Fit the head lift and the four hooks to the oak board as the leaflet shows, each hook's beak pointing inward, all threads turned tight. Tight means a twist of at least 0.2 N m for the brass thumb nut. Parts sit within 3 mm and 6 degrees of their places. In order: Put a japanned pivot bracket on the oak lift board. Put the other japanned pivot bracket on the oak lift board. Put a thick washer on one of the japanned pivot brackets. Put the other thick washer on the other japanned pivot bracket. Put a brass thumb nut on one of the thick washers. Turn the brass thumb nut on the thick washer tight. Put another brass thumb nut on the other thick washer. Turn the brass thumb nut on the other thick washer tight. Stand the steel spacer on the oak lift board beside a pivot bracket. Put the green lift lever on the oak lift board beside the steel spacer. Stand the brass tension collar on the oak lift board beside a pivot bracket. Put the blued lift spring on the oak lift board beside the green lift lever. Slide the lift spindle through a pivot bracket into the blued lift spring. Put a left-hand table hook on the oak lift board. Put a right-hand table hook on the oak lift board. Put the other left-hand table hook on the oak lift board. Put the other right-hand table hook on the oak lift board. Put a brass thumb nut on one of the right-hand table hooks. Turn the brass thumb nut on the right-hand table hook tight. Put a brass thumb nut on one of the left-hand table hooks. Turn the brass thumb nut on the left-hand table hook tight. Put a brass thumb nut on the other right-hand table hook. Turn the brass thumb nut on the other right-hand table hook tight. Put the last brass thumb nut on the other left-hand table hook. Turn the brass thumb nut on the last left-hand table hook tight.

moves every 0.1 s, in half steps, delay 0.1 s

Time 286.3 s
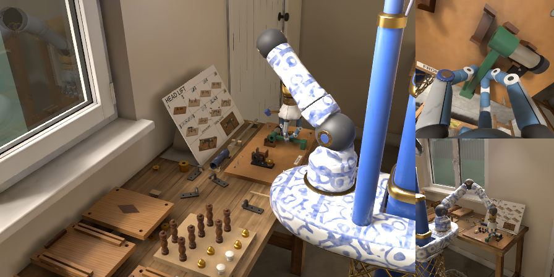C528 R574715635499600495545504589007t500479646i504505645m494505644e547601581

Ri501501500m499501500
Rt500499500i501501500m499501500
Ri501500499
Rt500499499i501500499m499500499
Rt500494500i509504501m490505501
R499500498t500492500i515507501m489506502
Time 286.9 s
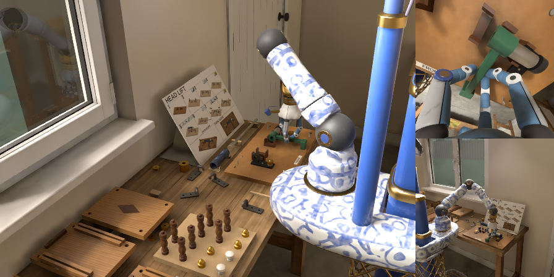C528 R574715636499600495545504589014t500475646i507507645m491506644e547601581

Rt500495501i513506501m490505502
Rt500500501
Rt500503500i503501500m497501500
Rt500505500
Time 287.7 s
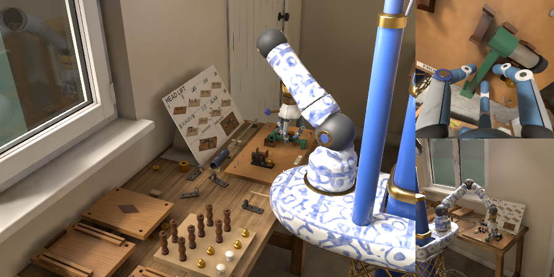C528 R574715636499600495545504589034t500474647i521513646m479512646e547601581

R477452488502486499500
R454454476502474499500
R428464464503458500500t500497500i503501501m497502501
R405480455504446499500t500492500i507503501m493504501
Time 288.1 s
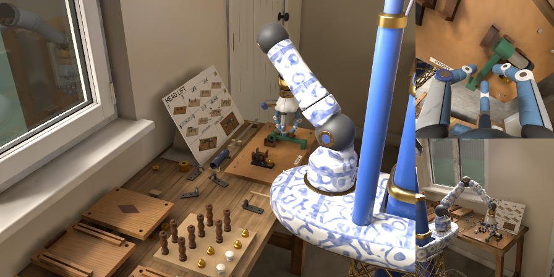C528 R568705633500600496534503594033t500475647i521513646m479512646e546594573

R393492446503438497500i507503500
R386498444503434497500e476482437
R384500443503434497500e475488442
R384500443503434497500e479492447
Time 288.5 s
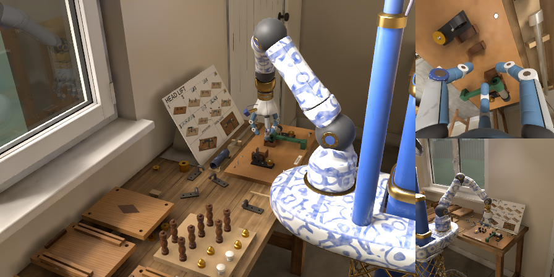C528 R546702622502600500489500599048t500468647i527516647m473516647e542588558

R384500443503434497500e479498453
R384500443502434496500
R384500443502434496500
R386500444502434496500
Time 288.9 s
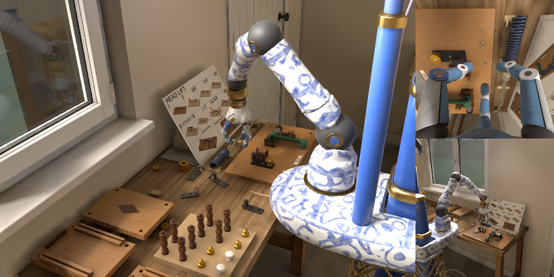C528 R520702609505600504441499581049t500467647i528516646m472516647e537587547

R386500444502434493500
R386500444502436493500
R387502443500436494500
R390504446500436494500e462534477
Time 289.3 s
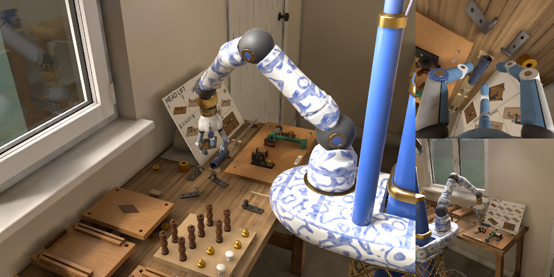C528 R498703598507599508412502548049t500467647i528516646m472516647e530591540

R396510454501440492500
R417518476500452494500
R443522503500466497500
R473524536499480498500
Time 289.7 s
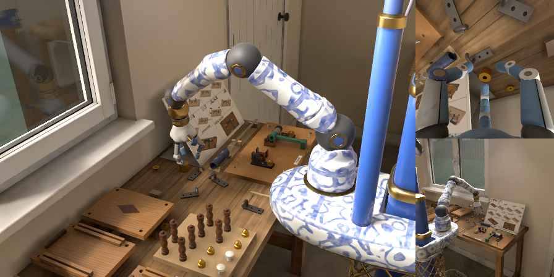C528 R472705587508599512400508499049t500467647i528516646m472516647e522600537

R492526559500492500500
R502526558
R506526545
R503524526
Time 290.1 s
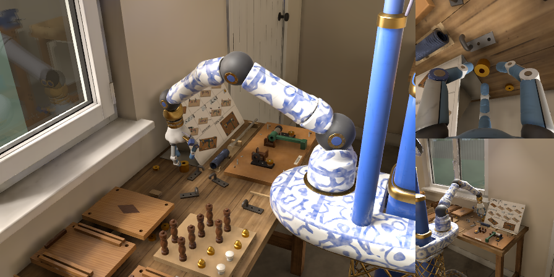C528 R469711597509599512401510490049t500467647i528516646m472516647e518607544

R502518512
hold
hold
R500500500
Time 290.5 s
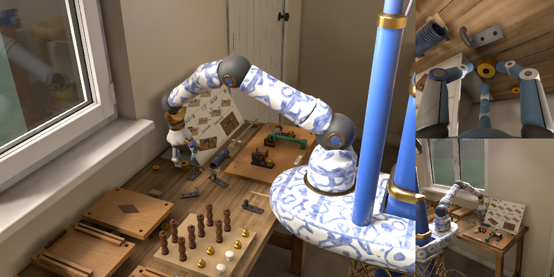C528 R469715601508599513401509490049t500467647i528516646m472516647e517610547

hold
hold
hold
R500504500
R498512501
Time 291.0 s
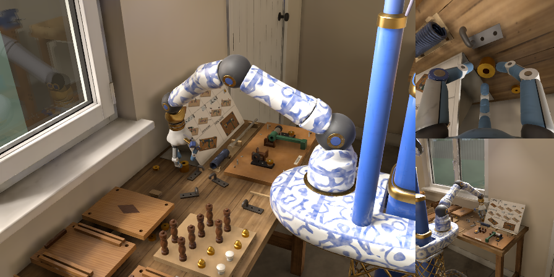C528 R469715601508599513401509490049t500467647i528516646m472516647e517610547

R498522501
R498528501
R498526501
R500518500
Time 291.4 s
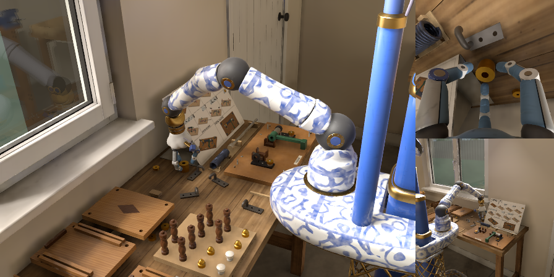C528 R469719601508599513401509490049t500467647i528516646m472516647e515613548

hold
R500502500
Rt500503500i498499500m504498499
Rt500509500i493496500m506497499
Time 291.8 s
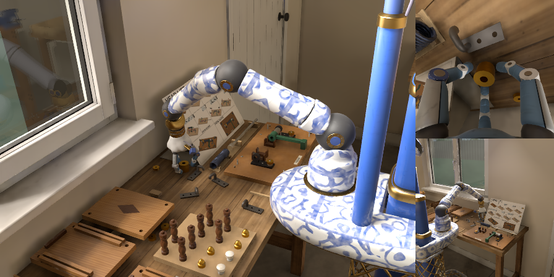C528 R469722601508599513401509490049t500467647i528516646m472516647e515614548

Rt500510500i490495500
Rt500505500i496498500m504497500
Rt500500499m504497500
Rt500503499i497498499m502499499
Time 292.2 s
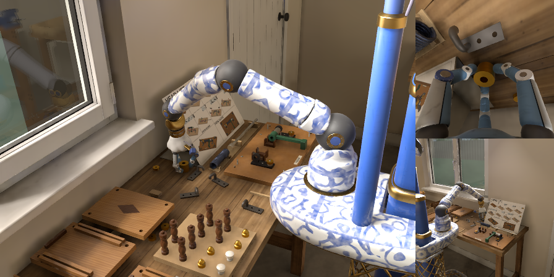C528 R469722601508599513401509490036t500475647i522513647m477513647e515614548

Rt500507498i492495497m505497498
Rt500509497i491494496m506497497
Rm507496497
Ri492495497
Rt500507498
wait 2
R500490500
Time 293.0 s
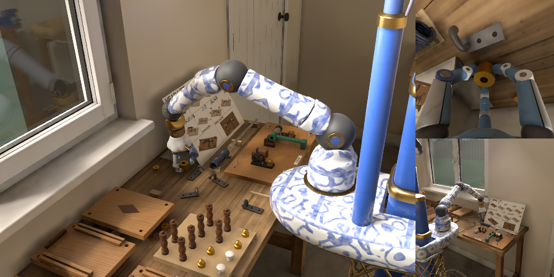C528 R469722601508599513401509490033t500476647i521513646m478513646e515614548

R500480497
R500466494
R500454487t500507497i491494496m508496497
R498446473t500508497i490493496m509495496
